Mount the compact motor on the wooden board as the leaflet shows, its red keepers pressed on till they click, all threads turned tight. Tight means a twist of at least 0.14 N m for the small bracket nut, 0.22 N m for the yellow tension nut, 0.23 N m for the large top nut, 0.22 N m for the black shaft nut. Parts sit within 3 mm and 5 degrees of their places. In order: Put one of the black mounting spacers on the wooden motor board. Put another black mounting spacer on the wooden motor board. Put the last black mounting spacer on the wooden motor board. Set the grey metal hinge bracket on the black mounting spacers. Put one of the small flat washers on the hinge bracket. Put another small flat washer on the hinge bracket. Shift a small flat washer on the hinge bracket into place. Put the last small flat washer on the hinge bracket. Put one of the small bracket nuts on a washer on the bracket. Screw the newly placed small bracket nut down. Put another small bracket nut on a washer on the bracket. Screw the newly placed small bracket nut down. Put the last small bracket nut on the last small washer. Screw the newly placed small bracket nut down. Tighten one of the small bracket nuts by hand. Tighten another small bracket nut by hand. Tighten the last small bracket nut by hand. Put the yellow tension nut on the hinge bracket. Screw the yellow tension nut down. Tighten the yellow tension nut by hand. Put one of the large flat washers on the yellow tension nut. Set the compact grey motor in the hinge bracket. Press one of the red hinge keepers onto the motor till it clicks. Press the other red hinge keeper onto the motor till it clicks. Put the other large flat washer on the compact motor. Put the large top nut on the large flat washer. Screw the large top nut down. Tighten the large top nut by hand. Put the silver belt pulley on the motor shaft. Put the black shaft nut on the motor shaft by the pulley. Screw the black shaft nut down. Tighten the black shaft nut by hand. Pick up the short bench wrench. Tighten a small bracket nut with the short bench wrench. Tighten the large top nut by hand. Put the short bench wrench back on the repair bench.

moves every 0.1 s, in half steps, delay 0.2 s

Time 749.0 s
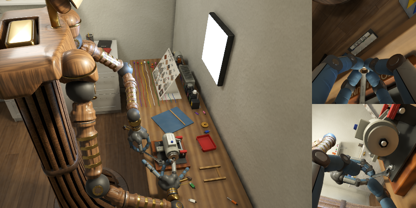C541 R526811477485499599459591494025t500478663i646500657m500523663r354500658e443766410 L486830518515598490483513598013t500514677i514500677m501481677r481499677e453747626

L481476507t504484490i479496487
L482470509t504484490
L484472508t504484490
L489484505t504484490
L494494501t504484490
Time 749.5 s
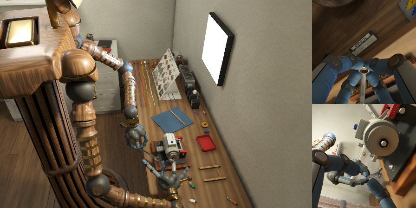C541 R526811477485499599458591494025t500478663i646500657m500523663r354500658e443766410 L482825520515598490483513598013t500514677i514500677m501481677r481499677e453745629

Lt504484490
Lt504484490r529499480
R499500503 L497498502t504484490
R509502504 L486494511t504484490
R521506508 L473488521t504484490
R529508513 L460482534t504484490
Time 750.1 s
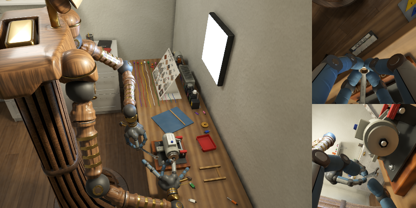C541 R526812477485499599458591494025t500478663i646500657m500523663r354500658e444765410 L481824520515598490483513598013t500514677i514500677m501481677r481500677e453745630

R533510513 L453480545t504484490i479495487m497535475
R536512513 L455482557t504484490
R535512511 L463486567500498500500t504484490
R530508510 L473490575500496500500t504484490
R523506507 L482494581500496500500t504484490
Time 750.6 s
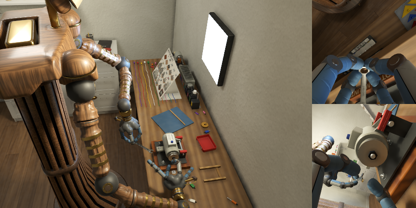C541 R536815480484499599458591494025t500478663i646500657m500522663r354500658e457764413 L471820532516598489483513598014t500514677i514500677m501481677r481500677e445741644

R512502504 L485498587501496502500t504484490
L486498585501496502500t504484490i479496487
L487496583500496500500t504484490
L487496576500496500500t504484490
L489498558500496500500t504484490
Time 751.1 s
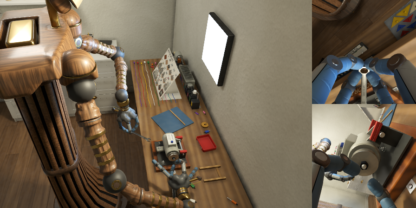C541 R540816481484499599459591494025t500478663i646500657m500522663r354500658e461763414 L467819554516598490479513597014t500514677i514500677m501481677r481500677e432730663

L493498539t504484490
L495498519t504484490
L499498505t504484490
Lt504484490
R498498501 Lt504484490
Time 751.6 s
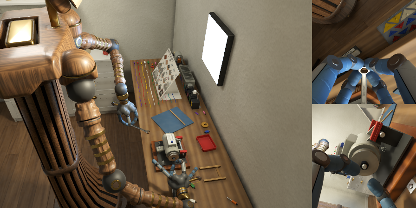C541 R540816481485499599459591494025t500478663i646500657m500522663r354500658e461763414 L465818565516598490477513596014t500514677i514500677m501481677r481500677e426724670

Lt504484490
R498490501497500495500 Lt504484490
R497478502494500490500 Lt504484490
R496466500488500484500e473494472 Lt504484490
R496458500485498479500e469490465 Lt504484490
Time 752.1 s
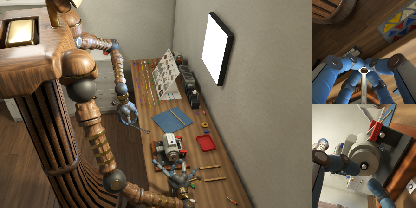C541 R540815481485501599461592493025t500478663i646500657m500523663r354500658e459763413 L465818565516598490477513596014t500514677i514500677m501481677r481500677e427724669

R497450499481498476500e468488463 Lt504484490
R495446503479496473500e469486465 Lt504484490
R488450507480496470500e470486469 Lt504484490
R481458514481494472500 Lt504484490
R478470518482494474500 Lt504484490
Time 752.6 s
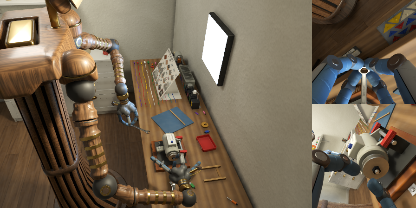C541 R540804481485521597482595476025t500478663i646500657m500522663r354500658e449760403 L465818565516598490477513596014t500514677i514500677m501481677r481500677e427724669

R476484519480492475500 Lt504484490
R473494521480490475500 Lt504484490
R467500527480490475500 Lt504484490
R463506532480488475500e487480471 Lt504484490
R460506534478486476500e500462453 Lt504484490
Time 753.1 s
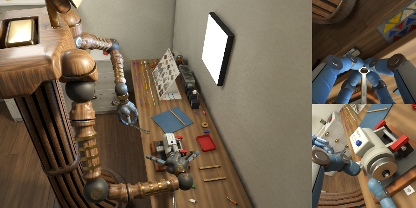C541 R534800486486543589508590458025t500478663i646500657m500522663r354500658e442758398 L465818565516598490477513596014t500514677i514500677m501481677r481500677e427724669

R457508533478486476500e510452447 Lt504484490
R458508535478486476500e518448449 Lt504484490
R458508535478484476500e529446455 Lt504484490r529498480
R458508535479484477500e541442459 Lt504484490
R458508535479482480500e553440463 Lt504484490
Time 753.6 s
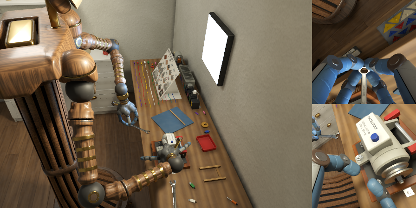C541 R523803495488563576535575443025t500478663i646500657m500522663r354500658e444745385 L465818565516598490477513596014t500514677i514500677m501481677r481500677e427724669

R457508533479482480500e562444472 Lt504484490m498535474
R456508536479482480500e558462488 Lt504484490
R456508536479480480500 Lt504484490
R456506536477478481500 Lt504484490
R458508535476478484500 Lt504484490
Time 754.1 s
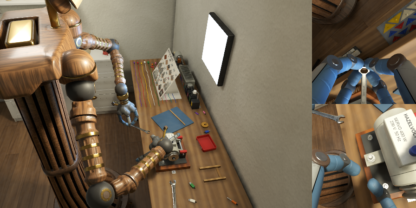C541 R513806503490578562555556438025t500478663i646500657m500522663r354500658e456734379 L465818565516598490477513596014t500514677i514500677m501481677r481500677e427724669

R458508535476480484500 Lt504484490
R458508535479480485500 Lt504484490
R463506532480480486500e543524544 Lt504484490
R467506527482482490500e539526544 Lt504484490
R475506520486486492500 Lt504484490
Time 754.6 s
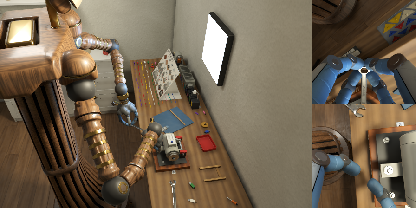C541 R501809512494591540577530443025t500478663i646500657m500522663r354500658e472735388 L465818565516598490477513596014t500514677i514500677m501481677r481500677e427724669

R482504513491492496500 Lt504484490
R491500508496496498500 Lt504484490
Lt504484490
Lt504484490
Lt504484490
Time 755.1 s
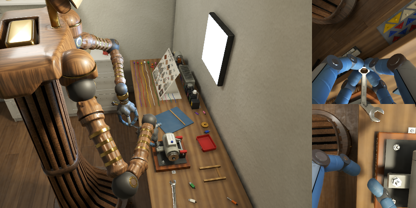C541 R497811516495595531583521448025t500478663i646500657m500522663r354500658e477738393 L465818565516598490477513596014t500514677i514500677m501481677r481500677e427724669

Lt504484490
Lt504484490
R499498498499498498500 Lt504484490
R501498495500492496500 Lt504484490
R506498487500486493500 Lt504484490
R512498481501480490500 Lt504484490r529497480
R514496477501474486500 Lt504484490
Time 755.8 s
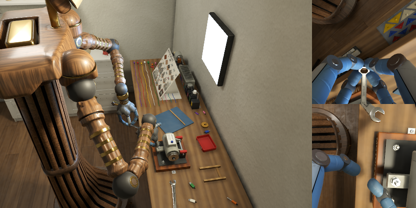C541 R497811516496595531585519452025t500478663i646500657m500522663r354500658e478736392 L465818565516598490477513596014t500514677i514500677m501481677r481500677e427724669

R516496476500470484500 Lt504484490
R516496476500468484500 Lt504484490
R516498476499468482500 Lt504484490
R515498479499468482500 Lt504484490
R513496483499468482500 Lt504484490
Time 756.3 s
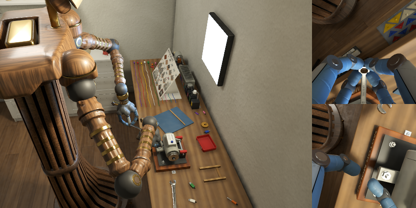C541 R502810510500595530596508473025t500478663i646500657m500522663r354500658e482727388 L465818565516598490477513596014t500514677i514500677m501481677r481500677e427724669

R511496484499468482500e523456491 Lt504484490
R511496484499470482500e524456493 Lt504484490r529498480
R512496486497470483500e522460494 Lt504484490
R511496487497468483500e522464498 Lt504484490
R509498488497468483500e523462500 Lt504484490
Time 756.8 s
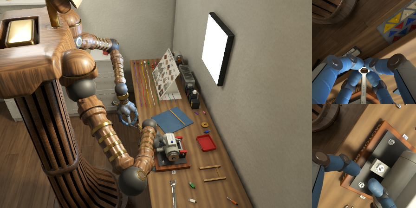C541 R506810505508595530599491504025t500478663i646500657m500522663r354500658e487716384 L465818565516598490477513596014t500514677i514500677m501481677r481500677e427724669

R510498489497470483500e523466503 Lt504484490
R512496493494470483500 Lt504484490
R509498495494468483500 Lt504484490
R508498498494468483500 Lt504484490
R509500499494470483500 Lt504484490m499535474
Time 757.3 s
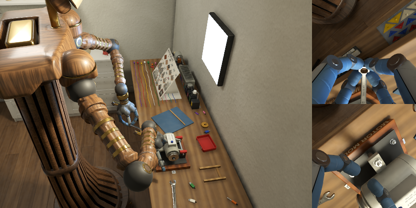C541 R511809501515594530589475537025t500478663i646500657m500522663r354500658e494704384 L465818565516598490477513596014t500514677i514500677m501481677r481500677e427724669

R508500502494470483500 Lt504484490
R505500504494470483500 Lt504484490
R505500504492470484500 Lt504484490
R506500506491468482500 Lt504484490
R505500509491470482500e534480526 Lt504484490
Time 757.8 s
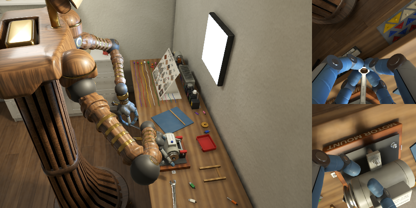C541 R513809501521593530569464562025t500478663i646500657m500522663r354500658e500699387 L465818565516598490477513596013t500514677i514500677m501481677r481500677e427724669

R503500510491470482500 Lt504484490m498535474
R503502510490470483500 Lt504484490
R502502511491470485500 Lt504484490
R502500511490470483500 Lt504484490
R502502511490470483500 Lt504484490
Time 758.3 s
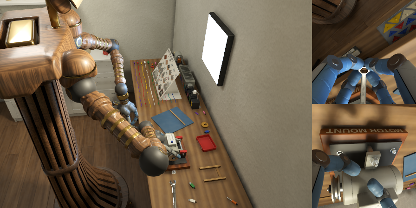C541 R516810504528592529541461583025t500478663i646500657m500522663r354500658e508694394 L465818565516598490477513596013t500514677i514500677m501481677r481500677e427724669

R502502511490470483500 Lt504484490
R502502511490470483500 Lt504484490
R500504512488472484500e534488540 Lt504484490
R500504512488472484500e534488545 Lt504484490
R498504513487470482500e525500537 Lt504484490
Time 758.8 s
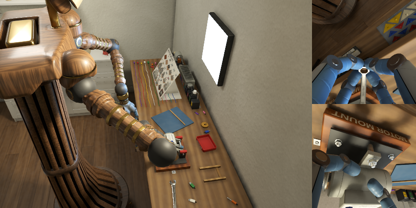C541 R517811506534589529509466594025t500478663i646500657m500522663r354500658e516691403 L465818565516598490477513596013t500514677i514500677m501481677r481500677e427724669

R498504513487470482500e511514522 Lt504484490
R497506511487472482500e504524514 Lt504484490r530499480
R497506511487472482500e500528512 Lt504484490
R497508511485472483500e506522517 Lt504484490
R497508511485472483500e510516524 Lt504484490
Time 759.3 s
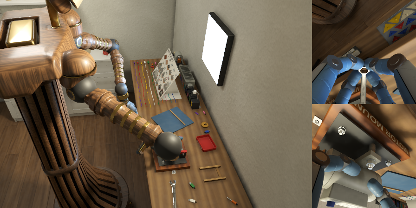C541 R517813510540587529477479595025t500478663i646500657m500522663r354500658e519695409 L465818565516598490477513596013t500514677i514500677m501481677r481500677e427724669

R496508512486474485500e505520520 Lt504484490
R495508510487476487500e503520517 Lt504484490
R497506507490482487500e505514516 Lt504484490
R498504504492488491500e501514509 Lt504484490
R498502504495492496500 Lt504484490
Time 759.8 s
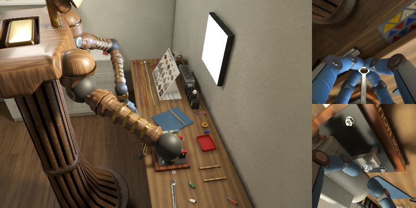C541 R517815513545585528452496588025t500478663i646500657m500522663r354500658e521699413 L465818565516598490477513596013t500514677i514500677m501482677r481500677e427724669

Lt504484490
Lt504484490
Lt504484490
Lt504484490
R497502499 Lt504484490
R497510499 Lt504484490
R499518498502500499500 Lt504484490
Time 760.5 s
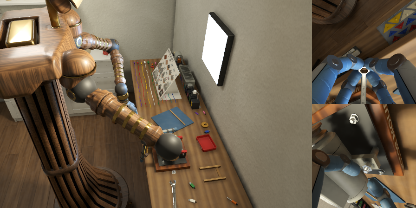C541 R517816513546584528448500586025t500478663i646500657m500522663r354500658e520700414 L465818565516598490477513596013t500514677i514500677m501482677r481500677e427724669

R499518498 Lt504484490m497535475
R499512498 Lt504484490
Lt504484490
Lt504484490
Rt500503500m500497500 Lt504484490
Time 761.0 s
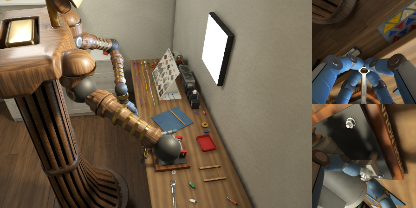C541 R518820513547584529448500586025t500478663i646500657m500522663r354500658e519703414 L465818565516598490477513596014t500514677i514500677m501482677r481500677e427724669

Rt500505500m500494500 Lt504484490
Rt500505500 Lt504484490
Rt500505500m500494500 Lt504484490
Rt500505500m500494500 Lt504484490
Rt500501499m500499499 Lt504484490
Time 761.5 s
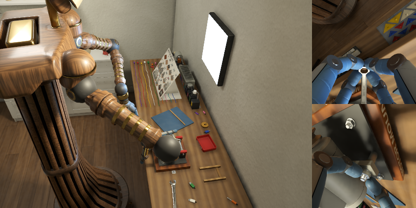C541 R518819513547584529448500586014t500483663i646500657m500517664r354500658e519703414 L465818565516598490477513596014t500515677i514500677m501482677r481500677e427724669

Rt500509492i497500503m500485487r502500501 Lt504484490
Rt500519483i494500505m500472473r505500504 Lt504484490
Rt500522480i493500506m500467467r508500506 Lt504484490
Rt500522479i492500506m500467466r508500506 Lt504484490
Rt500523478i492500506m500465465r508500506 Lt504484490m498535474
Rt500524478i492500506m500465464r508500505 Lt504484490
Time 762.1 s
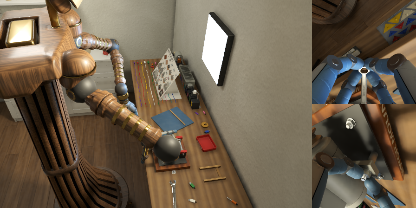C541 R518819513547584529448500585010t500485662i640500663m500515663r361500663e519703414 L465818565516598490477513596014t500515677i514500677m501482677r481500677e427724669

Ri492500505m500465463r508500505 Lt504484490
Rt500525476i492500505m500464462r508500505 Lt504484490
Ri492500505r508500505 Lt504484490
Ri492500505 Lt504484490
Lt504484490r530498480
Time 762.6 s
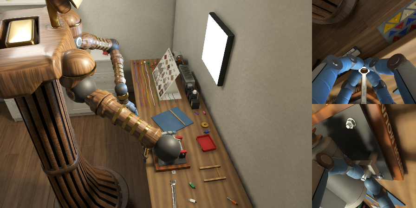C541 R518819513547584529448500585010t500485663i628500671m500515663r366500667e519703414 L465818565516598490477513596014t500515677i514500677m501482677r481500677e427724669

Lt504484490
Lt504484490
R498500501500504500500 Lt504484490
R497500502500516500500 Lt504484490
R497500502500528500500 Lt504484490
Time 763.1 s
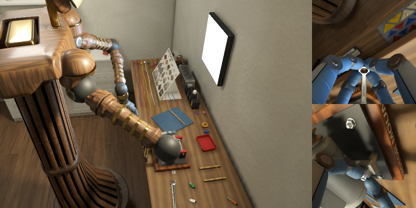C541 R518819513547584528449500586010t500485663i621500675m500515663r366500667e519704414 L465818565516598490477513596014t500514677i514500677m501482677r481500677e427724669

R497502502500534500500i499500500r508500505 Lt504484490
R497502502500536500500r508500505 Lt504484490
R497502502501538502500i499500500r508500505 Lt504484490
R497504502501538502500t500526474i497500501r508499505 Lt504484490
R497504502501538502500t500526473m496465463r509499505 Lt504484490
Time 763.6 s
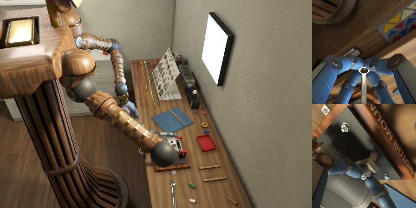C541 R518819513554583513476500597011t500484664i620500676m503515663r371501670e515717416 L465818566516598490477513596014t500514677i514500677m501482677r481500677e427724669

R496504500501538502500t500527472i497500501 Lt504484490
R494506501501538502500 Lt504484490
R494506501501538502500m493465465r509499505 Lt504484490
R494506501501538502500 Lt504484490
R491506501503536501500t500527472m494465464 Lt504484490
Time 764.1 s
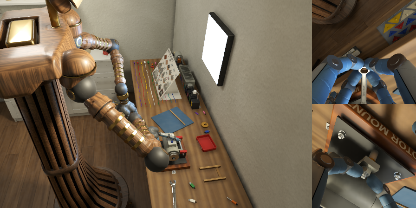C541 R518819513555583495509501600010t500484665i616500677m506514661r373502671e508732421 L465818566516598490477513596014t500514677i514500677m501482677r481500677e427724669

R491506501503522501500 Lt504484490
R488506500501510502500r509497505 Lt504484490
Lt504484490
Lt504484490
Rt500522480m495473475r506497503 Lt504484490
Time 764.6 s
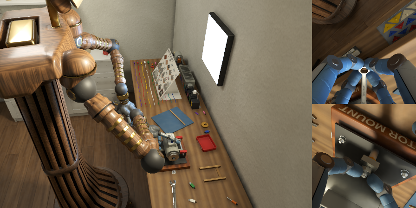C541 R519819513554583485525501597009t500484665i616500677m508513661r372504671e505738425 L465818566516598490477513596014t500514677i514500677m501482677r481500677e427724669

Rt500508494m498489493r502499501 Lt504484490
Rt500499500m500500501r500500501 Lt504484490
R488508500t500498500m500501500r500500501 Lt504484490
Rt500498500m501502500r502500501 Lt504484490
Rt500498500m501502499 Lt504484490
Rt500495499i506500497m499506500r503498501 Lt504484490
Rt500495498i516500491m496507501r495496496 Lt504484490
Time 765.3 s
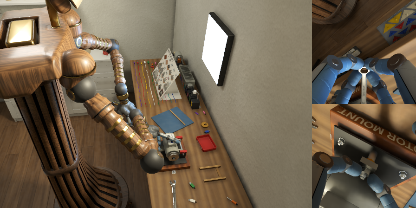C541 R518819513553583485525501597014t500481666i616500677m508515661r367505667e504739425 L465818565516598490477513596014t500514677i514500677m501482677r481500677e427724669

Rt500497497i517500491m494506501r490495493 Lt504484490r530498479
Rt500500498i516500490m495503501r489495492 Lt504484490
Rt500501499i514500490m497501501r492498494 Lt504484490
Rt500501500i512500491m498501501 Lt504484490
Rt500501500 Lt504484490
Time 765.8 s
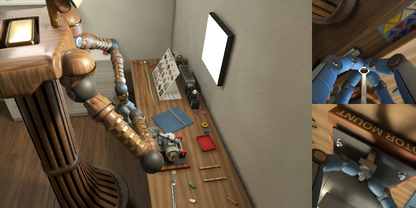C541 R517820513553584486526500597025t500476663i635500666m502522662r356500659e504739424 L465818566516598490477513596014t500514677i514500677m501482677r481500677e427724669

Ri504500497 Lt504484490
Lt504484490
Lt504484490
Ri501500499 Lt504484490
Lt504484490
R498500497 Lt504484490
Ri502500498 Lt504484490
Lt504484490
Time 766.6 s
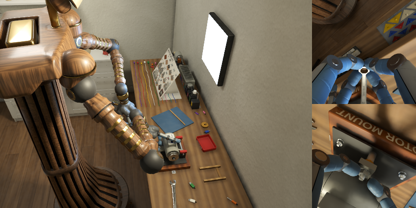C541 R518820513553584486526500597025t500478663i644500659m500522663r354499657e504739424 L465818566516598490477513596014t500514677i514500677m501482677r481500677e427724669

Lt504484490
Lt504484490
L503502501500502500500t504484490
L514504503500508500500t504484490m499535475
L527510507500516500500t504484490
L540514508500522500500t504484490
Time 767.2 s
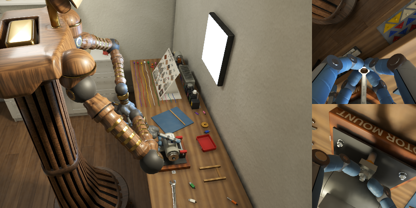C541 R517820513553584486526500597025t500478663i644500660m500522663r354499657e504739424 L466819566516598490479513597014t500514677i514500677m501482677r481500677e428723669

L548516510500524500500t504484490i478496486
L551516511499526498500t504484490
L549518512499528498500t504484490
L548518510500528500500t504484490
L546514510500526500500t504484490
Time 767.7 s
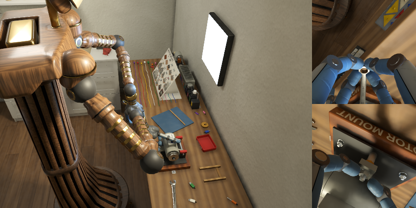C541 R518820513553584486526500597025t500478663i644500660m500522663r354499657e504739424 L479824569513598487503513599013t500514677i514500677m501482677r481500677e439714668

L537512508499522498500t504484490
L525508503499514498500t504484490m498535474
L516506500499508498500t504484490
L512506497t504486492i481496489m498532478r527498482
L509508495t503489494i486497492m498526484r522498487e516500488
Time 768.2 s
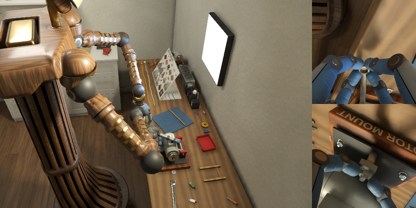C541 R518820513553584486526500597025t500478663i644500660m500522663r354499657e504739424 L489827570510598485520513597013t500514677i514500677m501482677r481500677e447709666

L509508492t503489494e516500488
R500498500 L509506492t503488493i484496491m498529481r523498486e512504488
L506504491t503485491i482496489m498531478r526499483e509508488
Lt503483490i479496487m498534476r529499481e505506492
Lt503482489i477496485m498535474r530499479
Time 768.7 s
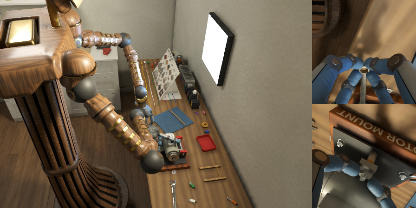C541 R518820513553584486526500597025t500478663i644500660m500522663r354499657e504739424 L492830568510598485520513597014t500515677i515500678m501482677r481500677e449709663

Lt503483489m498534475
Lt503483489m498533476
L497500499t503483489
L499502498500500500500t503483489i478496486
L501502497t503483489
L502502496t503483489
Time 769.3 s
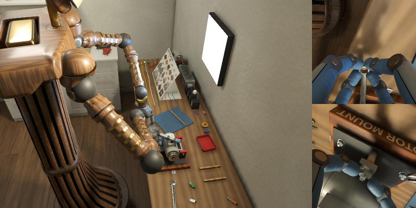C541 R518820513553584486526500597025t500478663i644500660m500522663r354499657e504739424 L492830568510598484520513597013t500515677i514500677m501482677r481500677e450710663

L502500496t503483489
L502498496t503483489
L502498496t503483489
L502498496t503483489
L501498495t503483489
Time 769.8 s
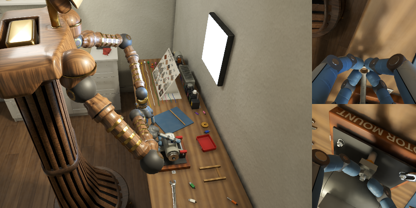C541 R518820513553584486526500597025t500478663i644500660m500522663r354499657e504739424 L493831567510598485520513597013t500515677i514501678m501482677r481500677e451710662

Lt503483489
Lt503482489m497533476r529499480
Lt504482489
Lt504482489i477495485
Lt504482488
L498498497t504482488
L496498498t504482488
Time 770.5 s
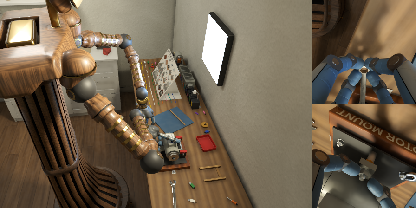C541 R518820513553584486526500597025t500478663i644500660m500522663r354499657e504739424 L493831567510598485520513597013t500515677i515501678m501482677r481500677e451710662

L495498499t504482489
Lt504482489
L496498500t504483489
Lt504482489
Lt504482489
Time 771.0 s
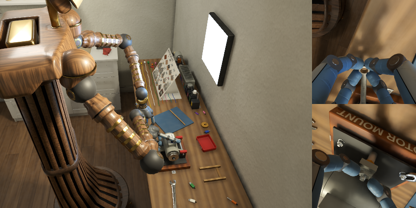C541 R518820513553584486526500597025t500478663i644500660m500522663r354499657e504739424 L493831567510598485520513597013t500515677i514500677m501482677r481500677e451711662

Lt504482489
Lt504482489
Lt504482488
Lt504482488
L499498498t504482488
L500500496t504482489
L500500496t504483489m497533476
Lt504482489
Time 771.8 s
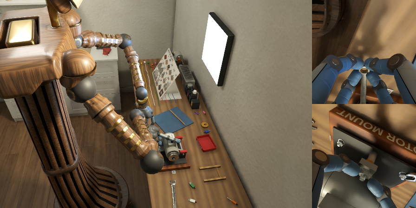C541 R518820513553584486526500597025t500478663i644500660m500522663r354499657e504739424 L493831567510598485520513597013t500515677i514500677m501482677r481500677e450711662

L499498498t504482489i478495486
Lt504482489
Lt504482489
Lt504482489
Lt504482488
Lt504482488
Lt504482489
Lt504482489
